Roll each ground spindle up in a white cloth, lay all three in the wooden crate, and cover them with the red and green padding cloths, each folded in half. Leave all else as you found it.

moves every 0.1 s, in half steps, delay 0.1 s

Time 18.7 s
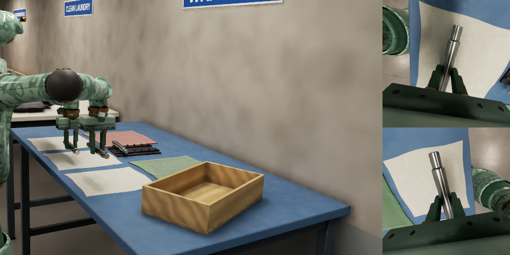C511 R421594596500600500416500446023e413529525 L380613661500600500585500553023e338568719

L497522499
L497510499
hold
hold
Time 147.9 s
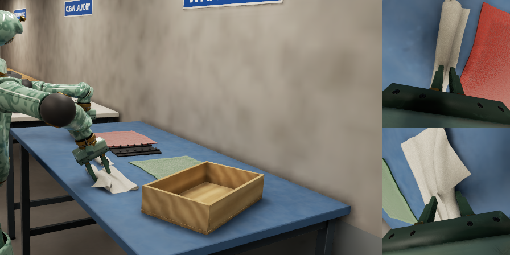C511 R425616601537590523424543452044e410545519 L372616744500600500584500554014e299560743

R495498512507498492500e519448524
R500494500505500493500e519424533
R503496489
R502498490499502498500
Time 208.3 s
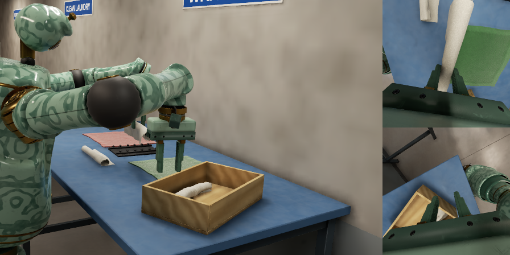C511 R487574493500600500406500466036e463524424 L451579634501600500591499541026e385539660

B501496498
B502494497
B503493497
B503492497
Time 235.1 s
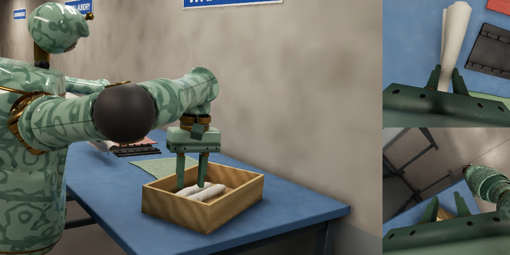C511 R500574467500600501404500473036e472524400 L411601672500600500587500550026e347538641

L564470423499524498500
L567474416499524498500
L567476416500524500500
L568476418500524500500
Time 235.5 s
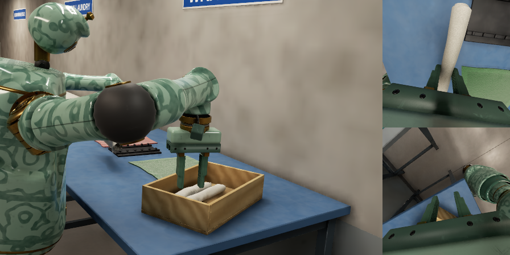C511 R500574467500600500404500473036e472524400 L424595657500600500594500535026e355541644

L566474419500524500500
L567474416499524498500
L566474419499524498500e580508511
L566474419500522500500e581502508
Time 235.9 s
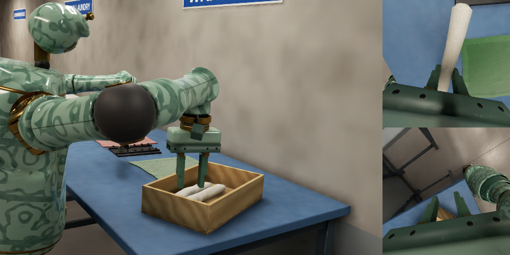C511 R500574467500600500404500473036e472524400 L439591640500600500598500518026e369544647

L568472418500524500500
L567474416500524500500
L566474419499524498500
L566476419499524498500
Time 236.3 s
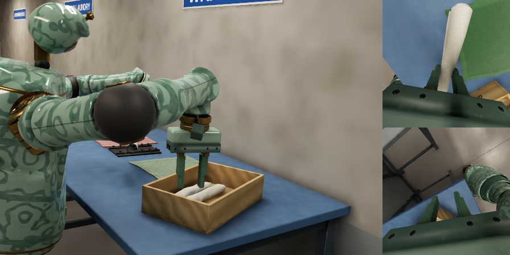C511 R501574467500600500404500473036e472524400 L453586623499600500600501501026e389544647

L569478420497524499500
L571482419500522500500
L574488420500518500500
L573492423499516498500
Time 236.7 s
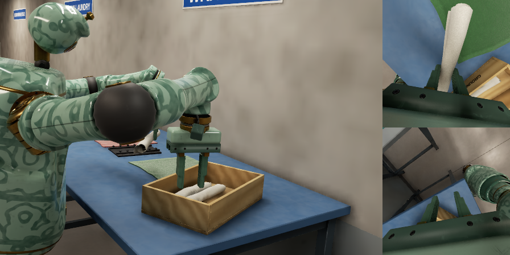C511 R501574467500600500404500473036e472524400 L468583606499600500599501485026e410543640

L575496423499516498500
L575498426499516498500
L575498423499516498500
L575496423499516498500
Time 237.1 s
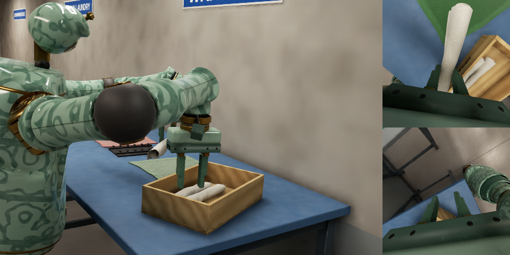C511 R501574467500600500404500473036e472524400 L485583590499600500596501473026e429543629

L575496423499518498500
L577496423499518498500
L576498425501516497500
L577498423501516497500
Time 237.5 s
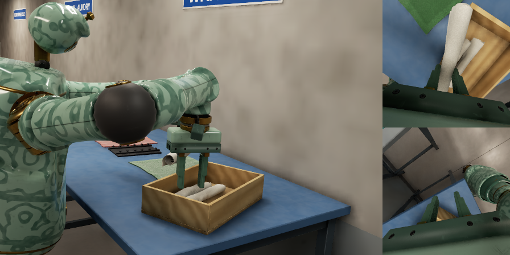C511 R501574467500600500404500473036e472524400 L501584574499600500592501461026e444543611

L575498423499516498500
L573506427499516498500
L570516435501516497500
L558536450501512497500
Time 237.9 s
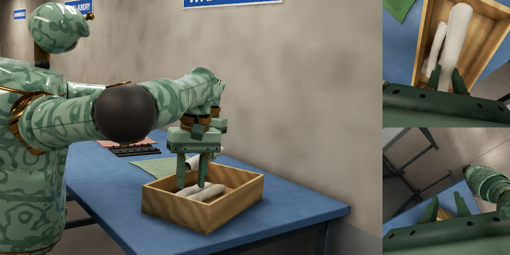C511 R501574467500600500404500473036e472524400 L517586559499600500587501451026e454544587

L543550465501510497500
L528550481501506497500
L519538488501504497500
L511520495
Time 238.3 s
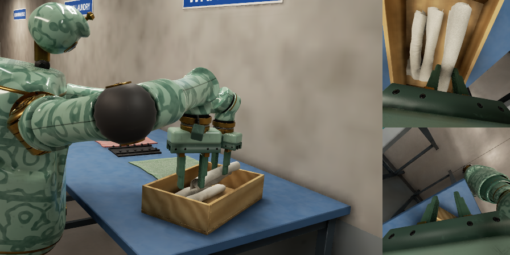C511 R501574467500600500404500473036e472524400 L525596552499600500584501445026e456546573

hold
hold
hold
hold
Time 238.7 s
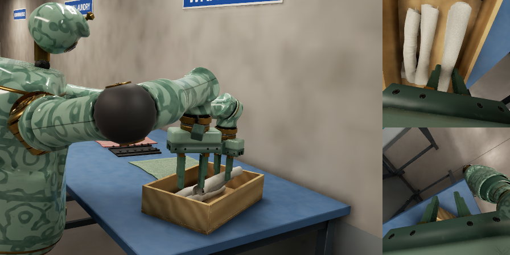C511 R501574467500600501404500473036e472524400 L526598552500600500584500445026e456546571

L498496501
hold
L498500501500502500500
L498510501
L497522499
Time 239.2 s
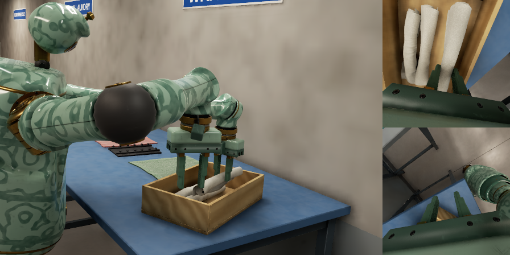C511 R501574467500600501404500473036e472524400 L526599552500600500583500444026e456547571

L498532501
L496538502
L495540503
L490534507
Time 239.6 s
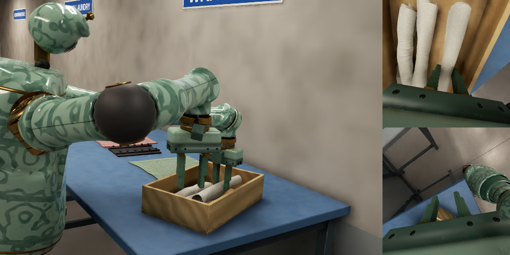C511 R501574467500600501404500473036e472524400 L526608552500600500583500444026e456552572

L485530510
L483522511
L486514507498500501500
L489506505
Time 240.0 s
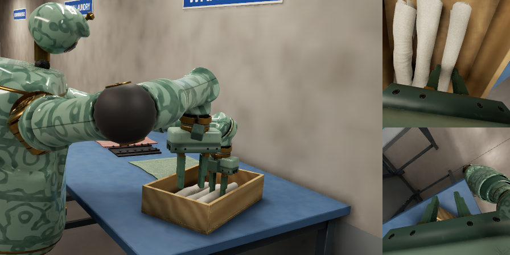C511 R501574467500600501404500473036e472524400 L523614554500600500583500444026e454557578

L494500501
hold
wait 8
L498496501
L496498502
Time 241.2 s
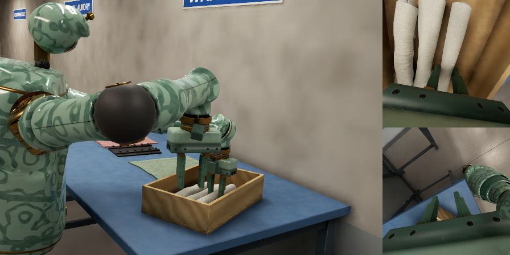C511 R501574467500600501404500473036e472524400 L522614555499600500583500444026e454558579

L495502503
L493502504
L495502503501500497500
L495502503
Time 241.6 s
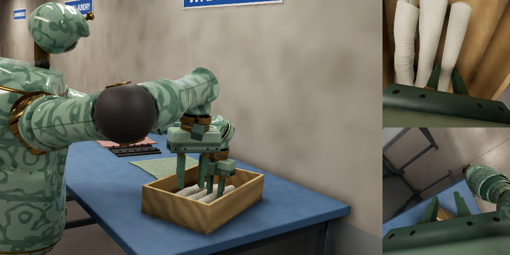C511 R501574467500600501404500473036e472524400 L521616555500600500583500444026e454559581

L495502503
L496502502
L496504500
L496504500
